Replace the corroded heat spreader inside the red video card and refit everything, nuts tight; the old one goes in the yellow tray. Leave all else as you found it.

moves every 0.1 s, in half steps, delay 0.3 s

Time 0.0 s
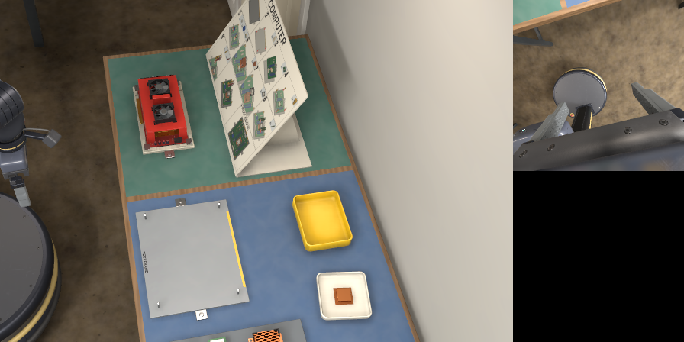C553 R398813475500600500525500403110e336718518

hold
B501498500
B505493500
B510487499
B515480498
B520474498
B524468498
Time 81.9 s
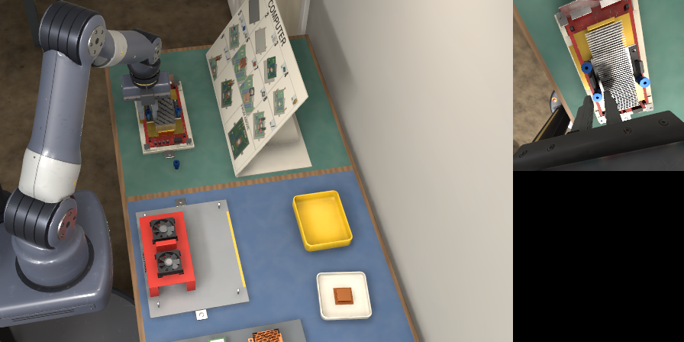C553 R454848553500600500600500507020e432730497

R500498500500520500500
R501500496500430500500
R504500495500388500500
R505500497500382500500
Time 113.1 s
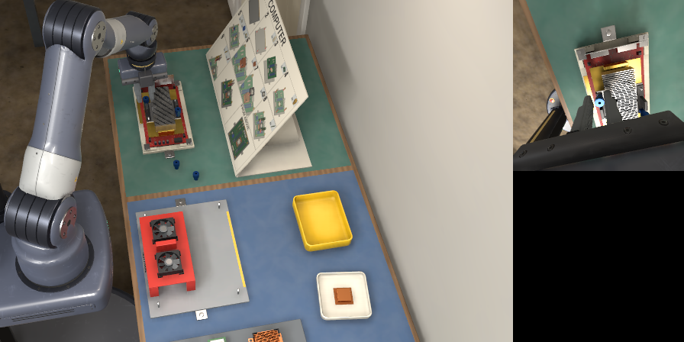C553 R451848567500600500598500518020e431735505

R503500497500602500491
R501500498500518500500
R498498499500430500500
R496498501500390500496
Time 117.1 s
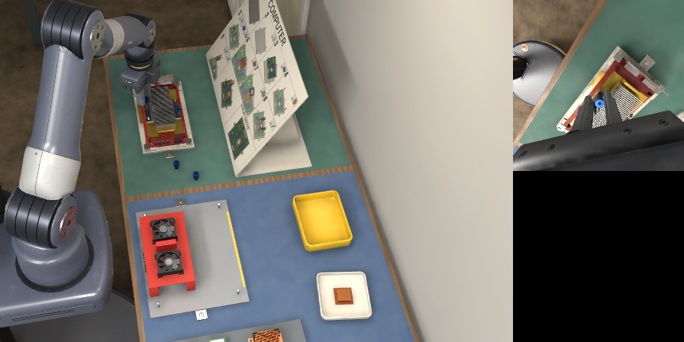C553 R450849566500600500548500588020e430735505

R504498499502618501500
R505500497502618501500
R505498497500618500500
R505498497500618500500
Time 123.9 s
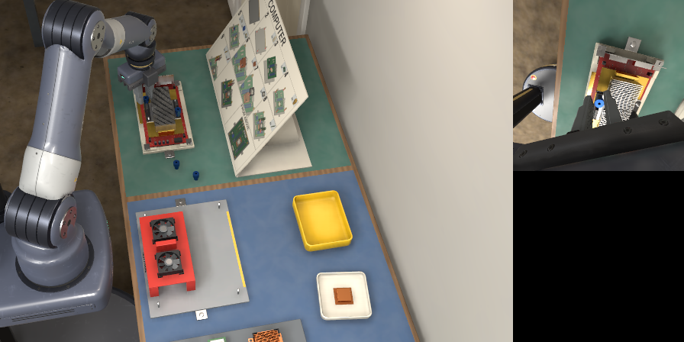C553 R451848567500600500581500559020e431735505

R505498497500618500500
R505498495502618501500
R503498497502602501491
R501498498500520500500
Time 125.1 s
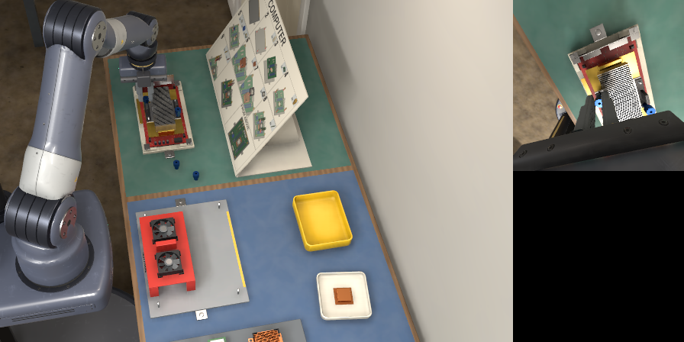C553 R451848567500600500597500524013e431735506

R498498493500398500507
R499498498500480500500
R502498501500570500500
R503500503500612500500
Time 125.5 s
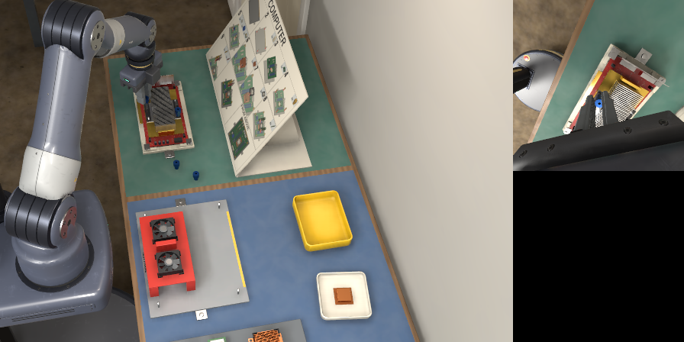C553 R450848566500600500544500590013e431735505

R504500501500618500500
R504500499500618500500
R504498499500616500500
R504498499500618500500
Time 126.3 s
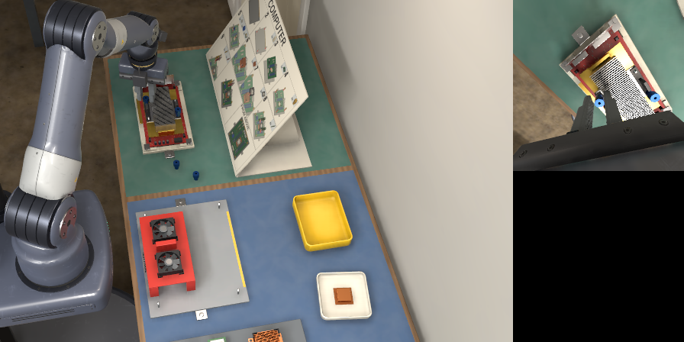C553 R452849567500600500596500473020e431735506

R496498499500436500500
R496500501500398500495
R496500499500390500500
R494500498499390502500
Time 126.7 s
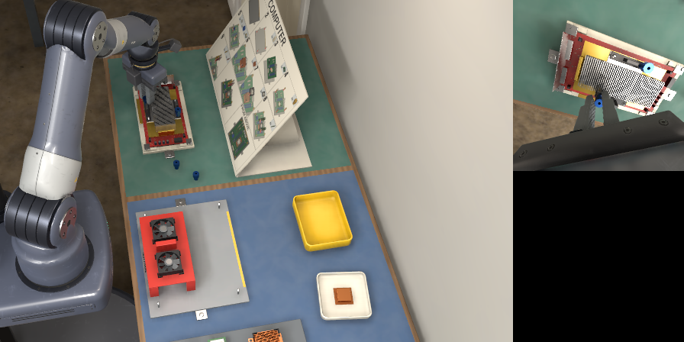C553 R452848567500600500579500439014e431735505

R495500496499390502500
R495500496500388500500
R495500496502390501500
R497500495500390500500
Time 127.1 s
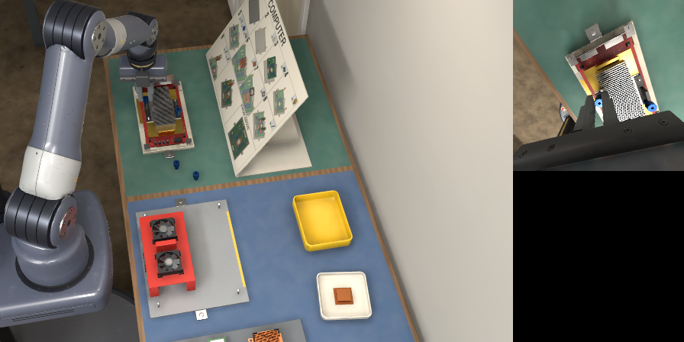C553 R451848567500600500599500516014e431735506

R497500495500398500500
R499498496500438500500
R499498498500480500500
R501496498
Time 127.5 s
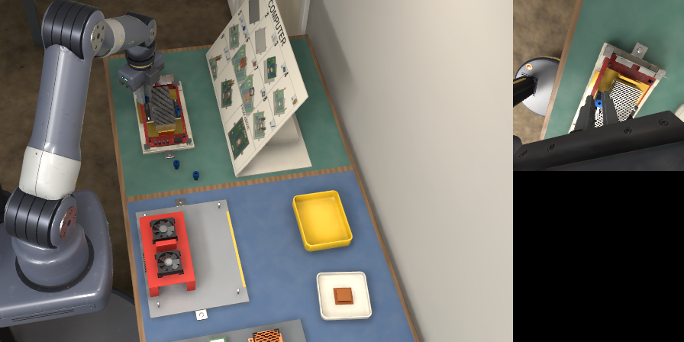C553 R451848566500600500554500584014e431735505

R501494498
R501492498
R501492498
hold
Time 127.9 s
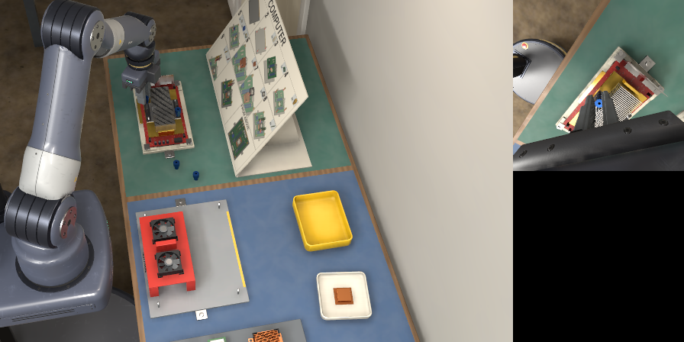C553 R450848566500600500538500592014e431735505

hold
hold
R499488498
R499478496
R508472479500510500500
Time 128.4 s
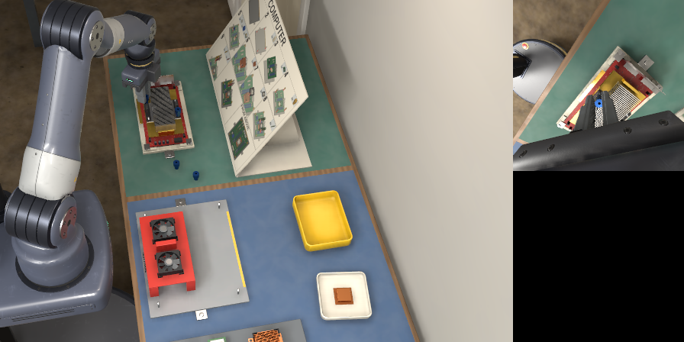C553 R451847566500600500538500592014e430734504

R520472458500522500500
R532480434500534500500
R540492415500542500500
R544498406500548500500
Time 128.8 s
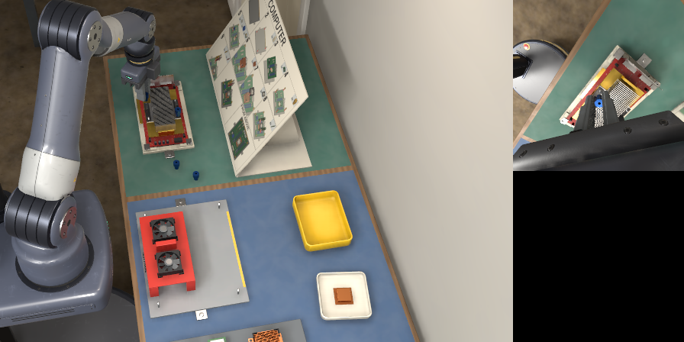C553 R451844566500600500539500592014e430732502

R547500405500550500500
R546500407500550500500
R544498406498548499500
R545498404498548499500
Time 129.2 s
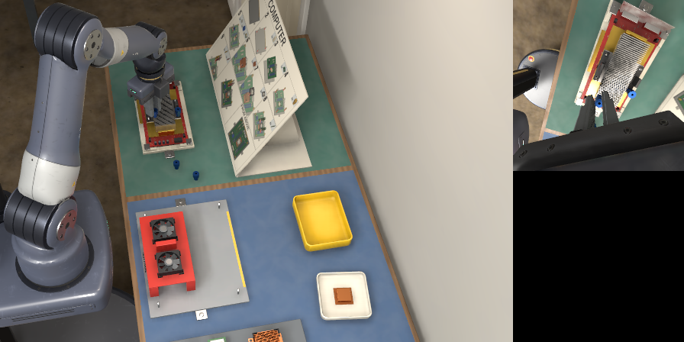C553 R459841547500600501567500574014e432726490

R544502408498548499500
R537516419500542500500
R528532437500532500500
R518548465498518499500
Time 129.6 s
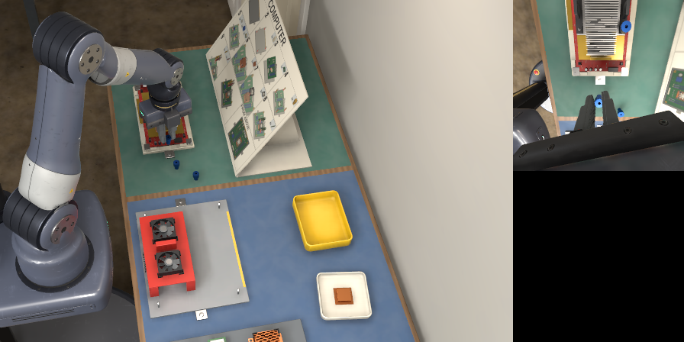C553 R469841527500600500590500545014e435722479

R505558489
R499550498
R498532499
R500520500
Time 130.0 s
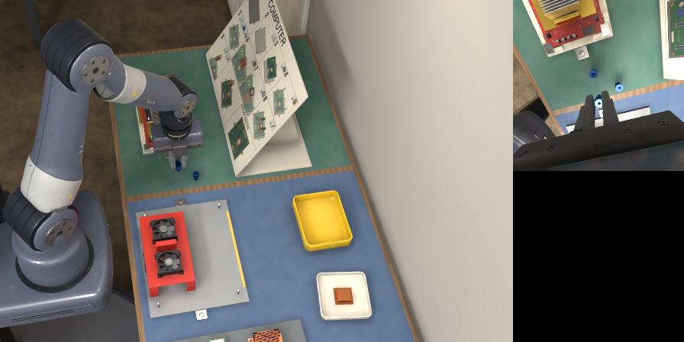C553 R475848514500600500598500521014e439722477

R500514500
hold
hold
R501500498
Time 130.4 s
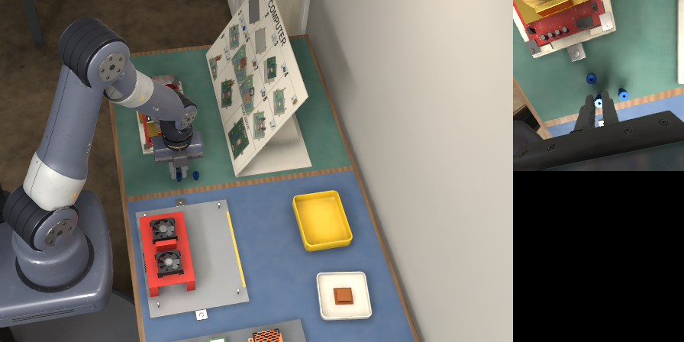C553 R475856513500600500598500521014e444726482

hold
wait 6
R501500498500500500510
R501500498500500500508
hold
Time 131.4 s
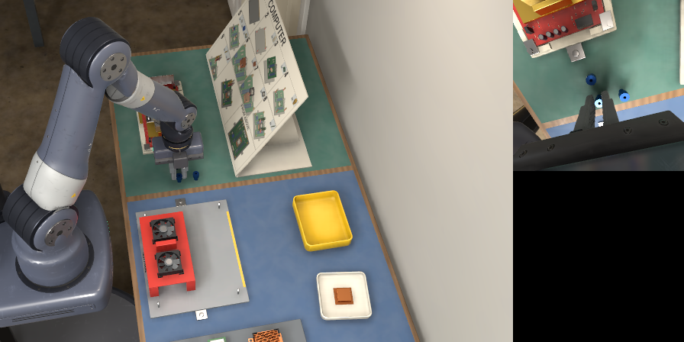C553 R475857513500600500598500521014e445726482

hold
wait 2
R498490499
R498476499
R501454498
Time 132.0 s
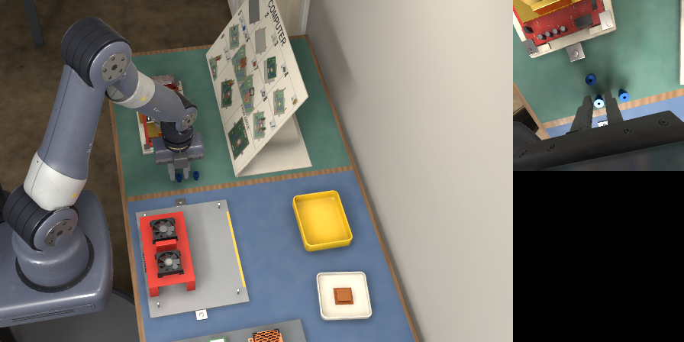C553 R475857513500600500598500521022e445726482

R499440502500502500500
R497440520500514500500
R495454542500528500500
R493474564500542500500
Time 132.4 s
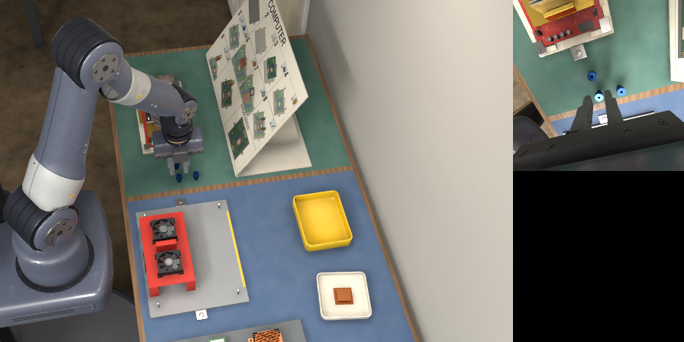C553 R475850514500600500598500521022e442724479

R491492578500550500500
R491500585500552500500
R492500583502554501500
R492498583502554501500
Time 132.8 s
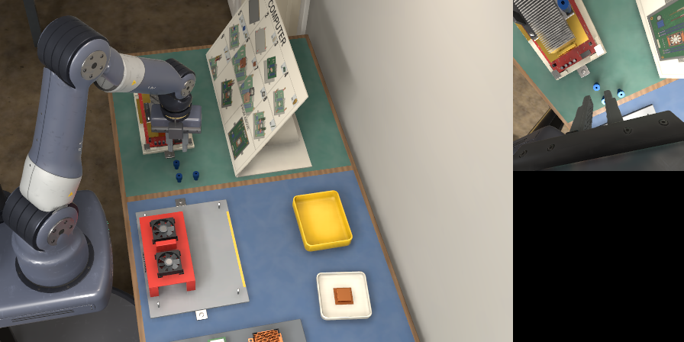C553 R474841525500600500600500496022e437722478

R490498582500554500500
R491500578500552500500
R492504568502546501500
R496520545502530499500
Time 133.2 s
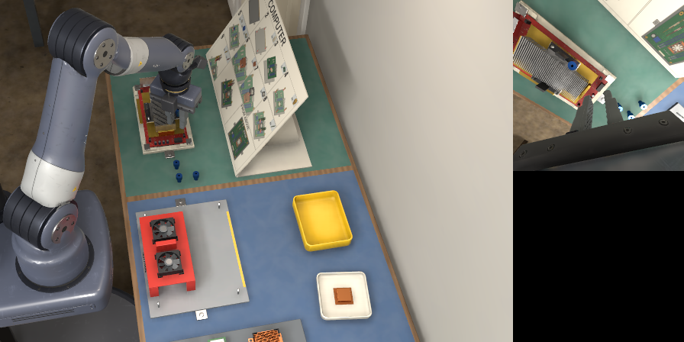C553 R473841544500600500590500457022e438727489

R497532520502514499500
R499530504
R501520498
R501508498
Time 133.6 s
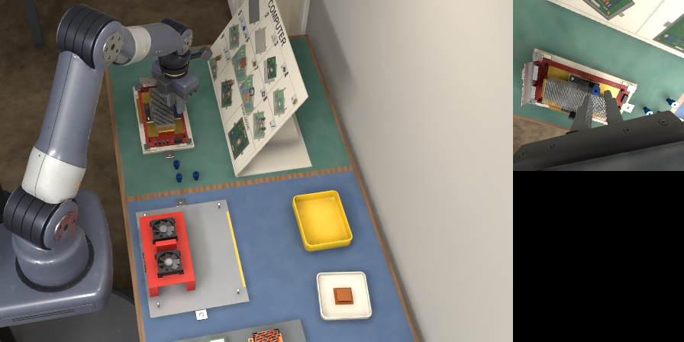C553 R471845557500600500575500433022e439732498

R499502498500500500500
hold
R501498498
R501498498500492500478
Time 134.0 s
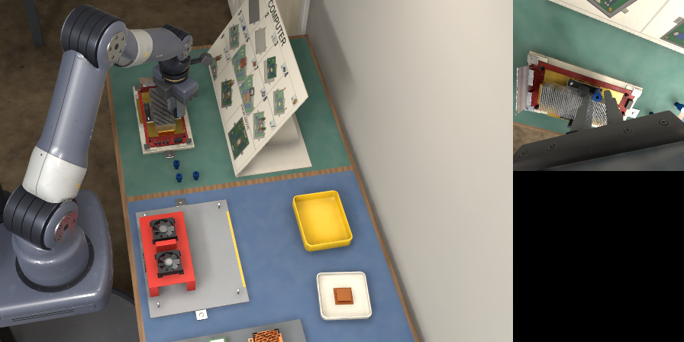C553 R471848557500600500574500433022e441734501

R501498498500454500500
R503498497500412500500
R505498497500394500500
R505498497500392500500
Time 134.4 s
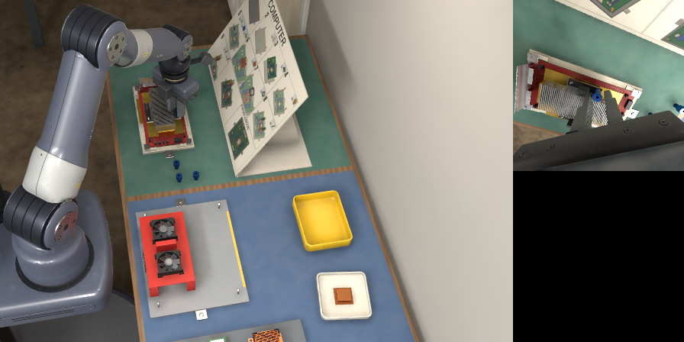C553 R471849557500600500578500438017e441735501

R504498499500392500500
R504498499500390500500
R504498501500392500500
R503498503500390500500
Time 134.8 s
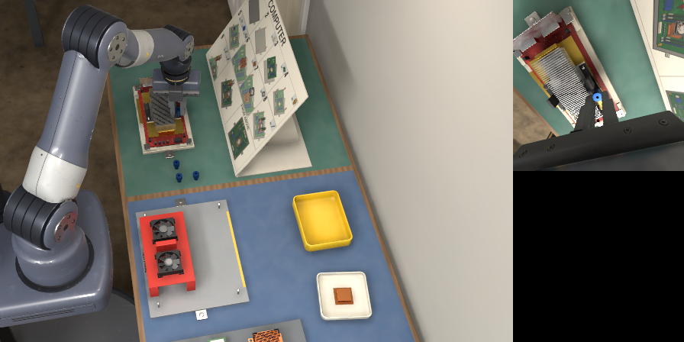C553 R472849557500600500599500512013e441735501

R501498502499392502500
R501498502499408502510
R498498499500486500506
R497498495500572500500
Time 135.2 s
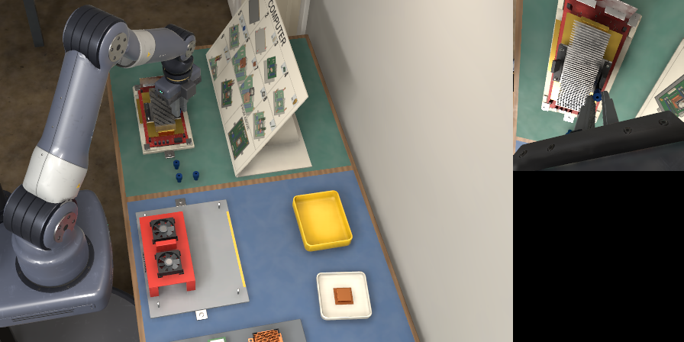C553 R473849557500600500558500581013e441735501

R498498493500610500500
R498500493500618500500
R495500496500618500500
R492498498500618500500
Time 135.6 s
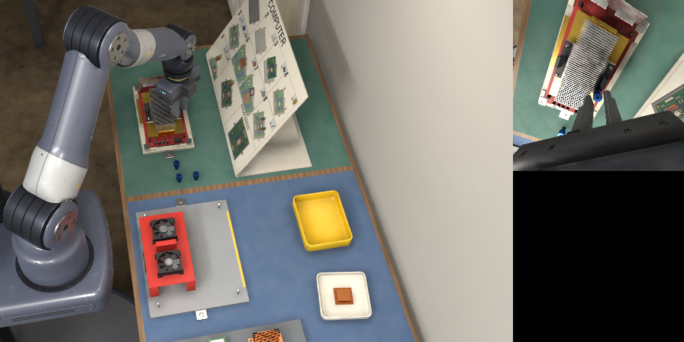C553 R473848557500600500566500576019e441735501

R492498498500620500500
R494498498500618500500
R496498499500618500500
R498498499500602500491
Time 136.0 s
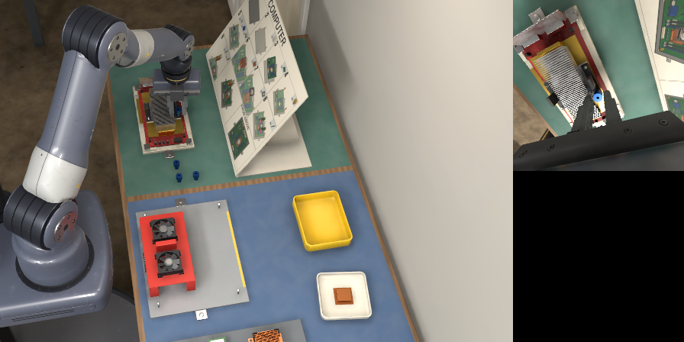C553 R472848557500600500600500496019e441735501

R500500500500520500500
R501500498500430500500
R503500497500388500500
R505500497502382501500
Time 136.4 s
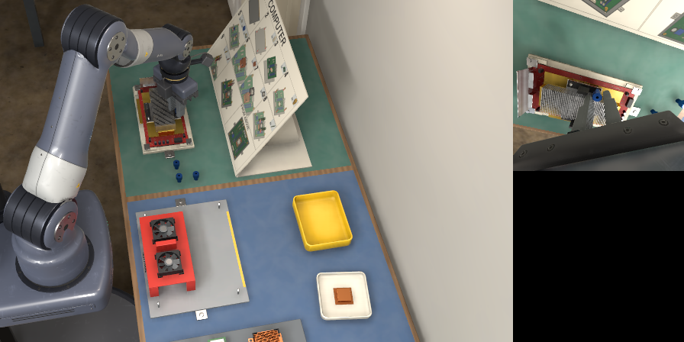C553 R471848557500600500570500429014e441735501

R505500497502380501497
R504500499500380500497
R504500499500382500497
R504500501500384500497
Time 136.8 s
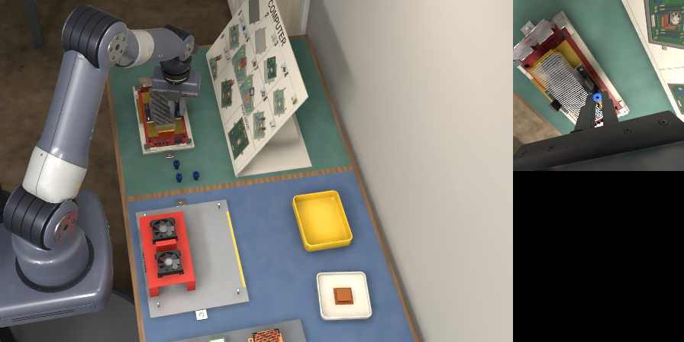C553 R472848557500600501600500502013e441735501

R504500501501384498500
R502500501501398498507
R501500498500480500500
R499500496500570500500
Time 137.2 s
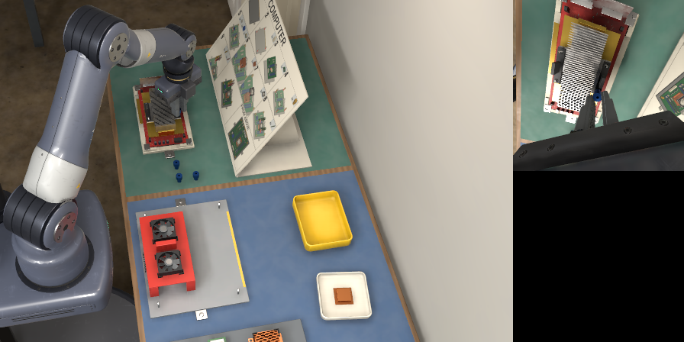C553 R473848557500600500561500579013e442735501

R497498495500610500500
R495498495500618500500
R495498496500618500500
R494498498500618500500
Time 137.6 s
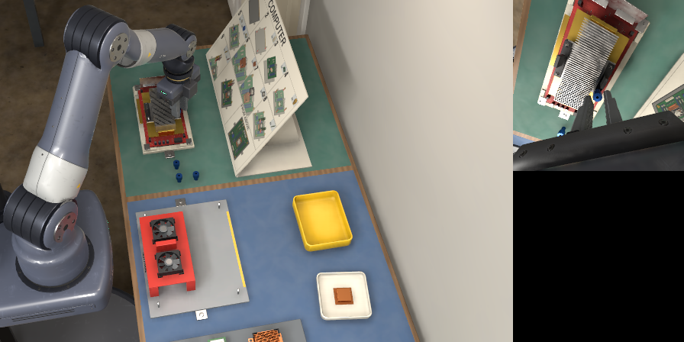C553 R473849557500600500566500575020e442735501

R494498498500618500500
R494498498500618500500
R496498499500618500500
R496498501500602500491
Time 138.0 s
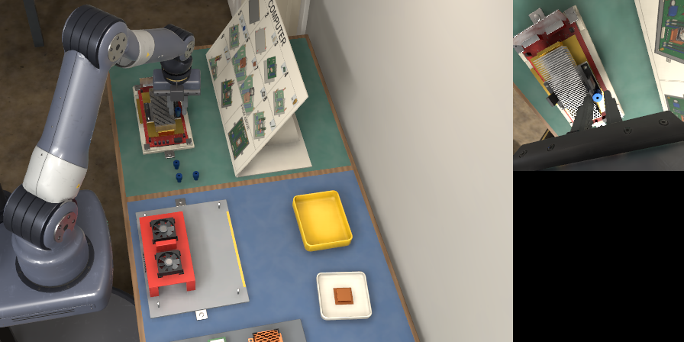C553 R472848557500600500600500496020e441735501

R498500499500518500500
R503500497500430500500
R503500497500390500495
R505500497500382500500
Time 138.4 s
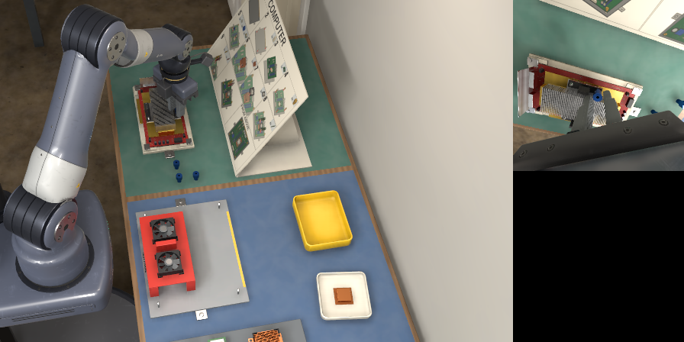C553 R471848557500600500570500429015e441734501

R505500497500380500500
R504500499500382500500
R504500501500382500500
R504500501500380500500
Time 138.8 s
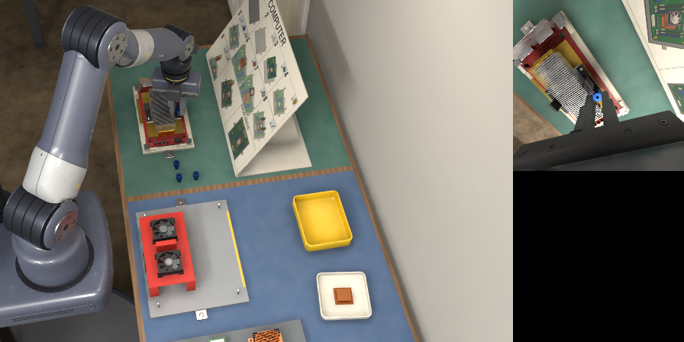C553 R472848557500600500600500501014e441735501

R503500503502382501500
R501500502502398501510
R500500500500478500506
R499500496500566500500
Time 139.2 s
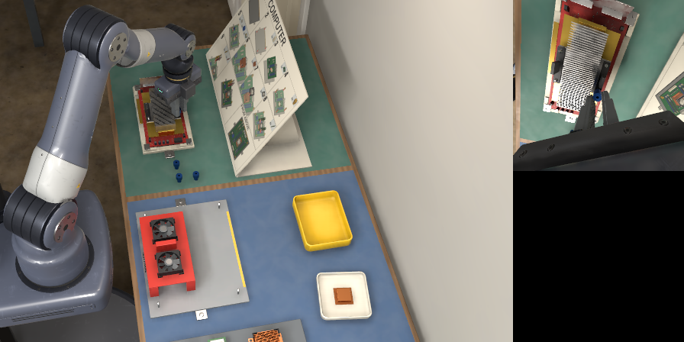C553 R473848557500600500561500579014e441735501

R497498495500606500500
R495498495500612500500
R495498495500612500500
R495498496500612500500
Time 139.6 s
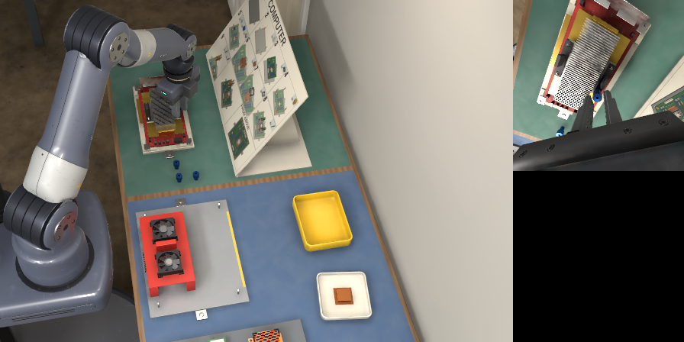C553 R473849557500600500564500577020e442735501

R494498498500612500500
R494498498500612500500
R496498499500612500500
R496498499500604500500
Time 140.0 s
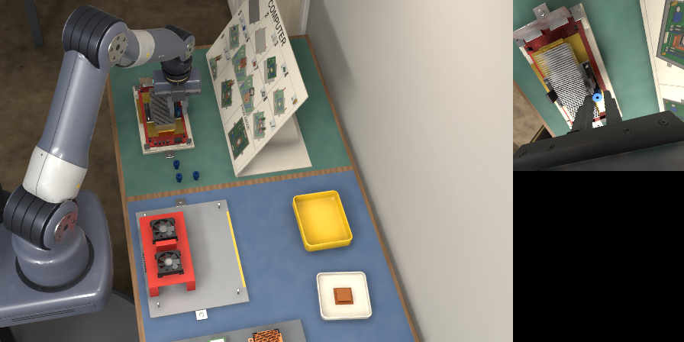C553 R472848557500600500600500503020e441735501

R498500499500564500500
R498500499500522500500
hold
hold
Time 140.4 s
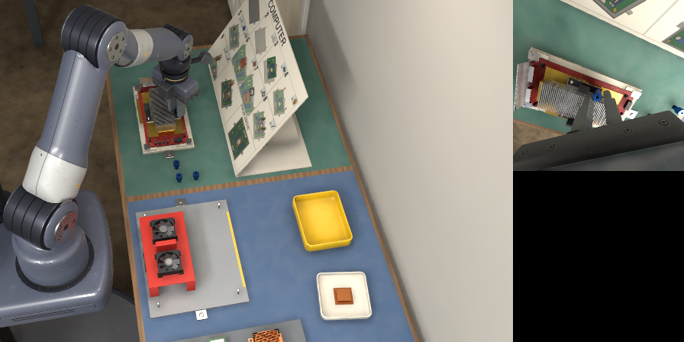C553 R471848557500600500573500432020e441734501

R501498496500452500491
R504498495500406500500
R505498495500390500500
R505498497500390500500
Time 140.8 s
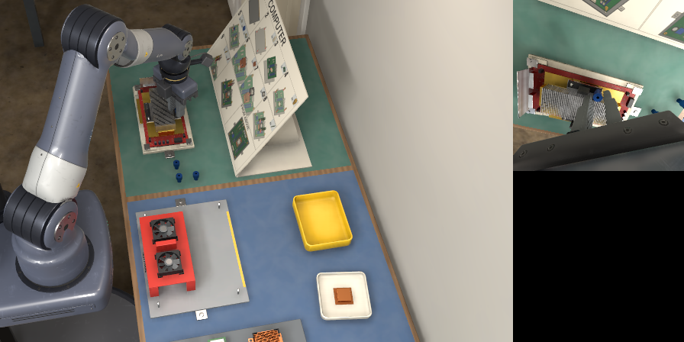C553 R471849557500600500574500432020e441735501

R504498499500388500500
R504498499500388500496
R504498501502390501500
R504498501502388501500
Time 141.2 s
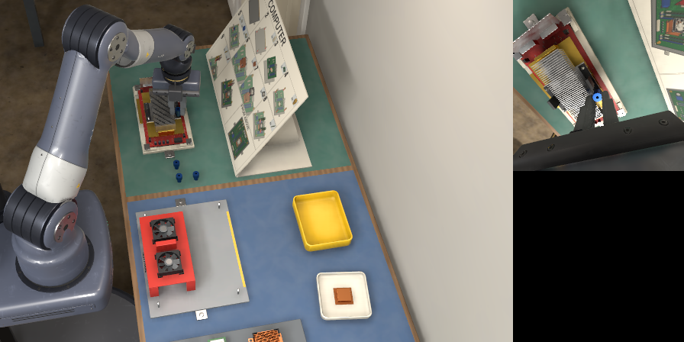C553 R472848557500600500600500509014e441735501

R501498502500388500500
R501498502500404500510
R498498499500484500506
R497498495501572498500
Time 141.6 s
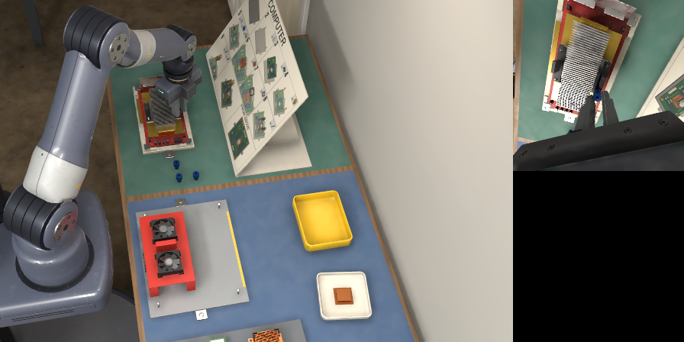C553 R473848557500600500560500580014e442735501

R498498493501610498500
R497500495500618500500
R495500496500618500500
R495500496500618500500
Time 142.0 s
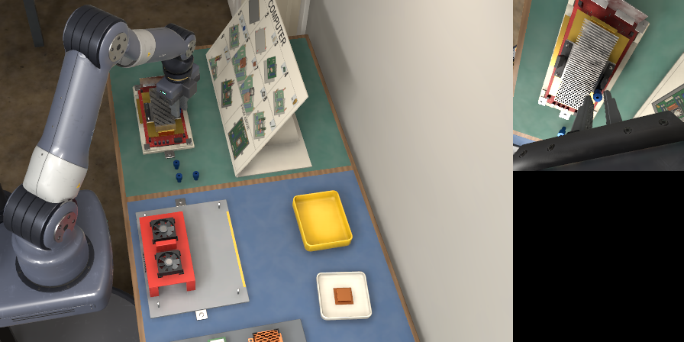C553 R473848557500600500566500575020e441735501

R495498496500618500500
R494498498500618500500
R494498500500618500500
R496498501500602500491
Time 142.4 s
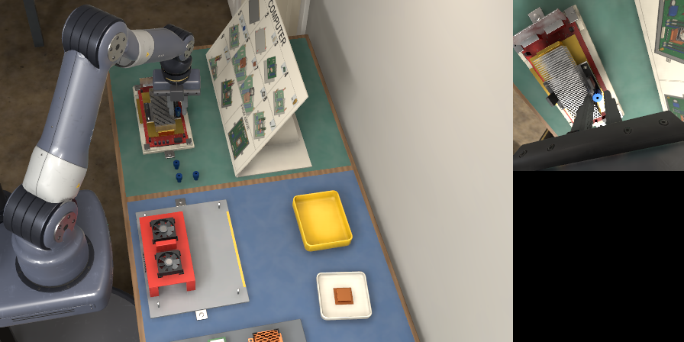C553 R472849557500600500600500496020e441735501

R500498500500518500500
R503500497502428501500
R503500497502390501500
R505500497500382500500
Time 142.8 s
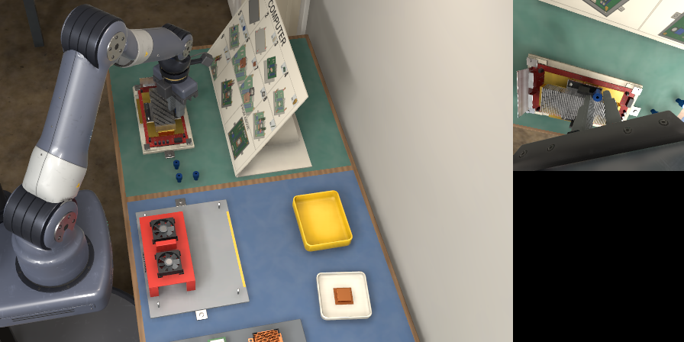C553 R471848557500600500570500429015e441735501

R505500497500382500497
R504500499500382500497
R504500499500382500497
R504500501500382500497
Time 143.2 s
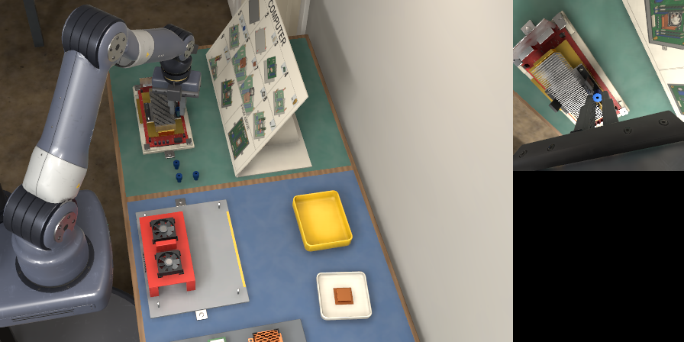C553 R472848557500600500600500502013e441735501

R504500501500382500497
R502500501502398501507
R501500498502482501500
R499500496501570498500
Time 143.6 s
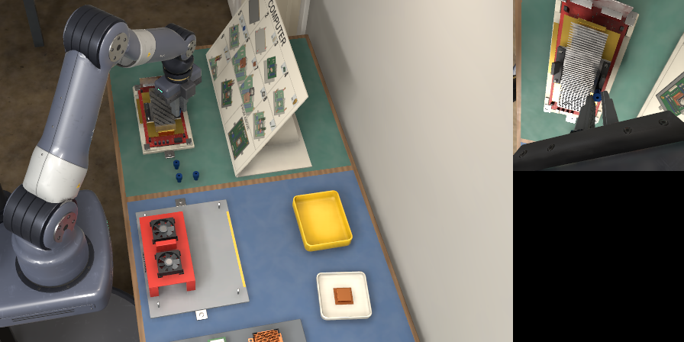C553 R473848557500600500561500579013e442735501

R497498495501610498500
R495498495500618500500
R495498496500618500500
R494498498500616500500
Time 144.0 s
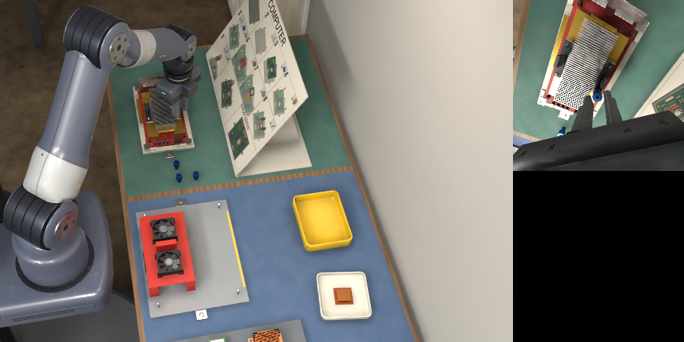C553 R473849557500600500566500575020e442735501

R494498498500618500500
R494498498500618500500
R494498498500616500500
R496500501500600500491
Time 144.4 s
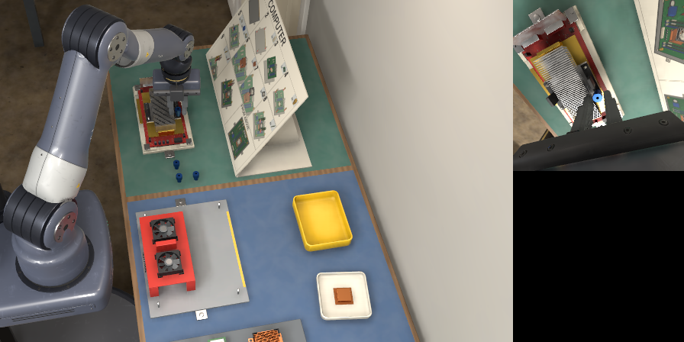C553 R472848557500600500600500495020e441735501

R500500500500520500500
R503498497500432500500
R503498497502390501495
R505498497502380501500
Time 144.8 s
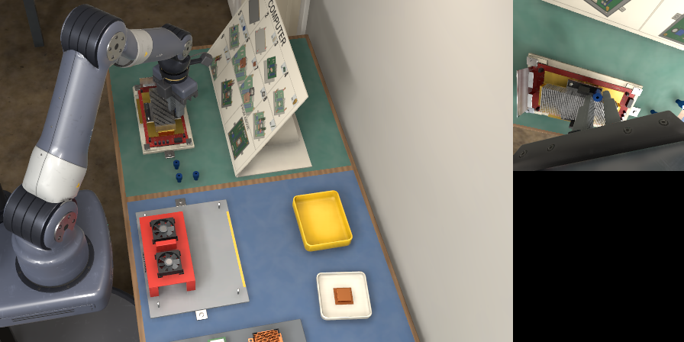C553 R471849557500600500571500429015e440735501

R505498497500380500500
R504498499500382500500
R504498501500382500500
R504498501500380500500
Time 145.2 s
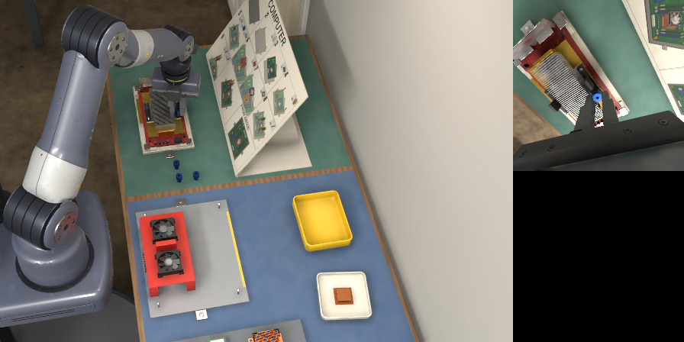C553 R472849557500600500600500502014e441735500

R503498503500382500500
R501498502500400500510
R500498500500480500506
R497498495500564500500
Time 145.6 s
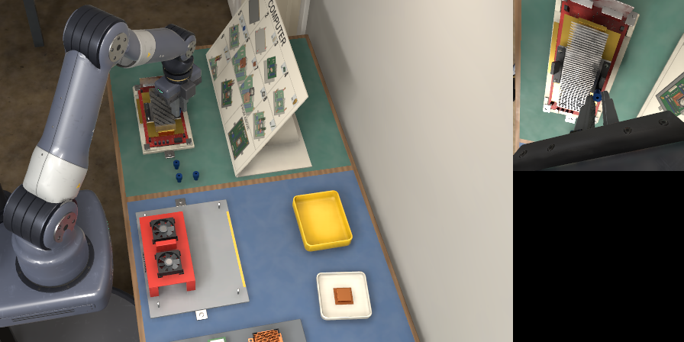C553 R473848557500600500561500579014e441735501

R498498493500604500500
R497498495500612500500
R495500495500612500500
R493500496500612500500
